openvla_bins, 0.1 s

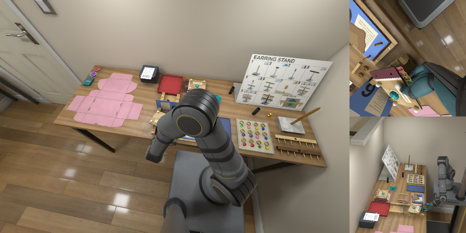R -63 65 715, 9 -80 59, -10 58 81, 9, tips 13 31 103, 18 52 105, 3 53 105. Base. Head 9 60. Camera 708, 0 -50 -86

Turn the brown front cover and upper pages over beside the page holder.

128 127 127 126 135 130 0 126 121 131 129 131 130 128 130 129 128 128 128 128 128
